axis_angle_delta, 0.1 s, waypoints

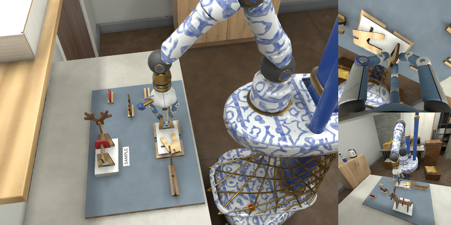R 448 39 931, 0 7 -100, 1 -100 -7, 23, tips 0 -23 147, 16 9 146, -15 9 146. Base. Camera 463 806 1858, -3 -65 -76, -99 10 -6

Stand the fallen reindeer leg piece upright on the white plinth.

position: 0.0 0.0 2.2; rotation: -0.33 0.00 0.94 0.4; gripper: 2.8; thumb: 0.0 0.1 0.0; index: 0.4 0.2 0.0; middle: -0.3 0.2 0.0
base: 0.0 0.0 0.0
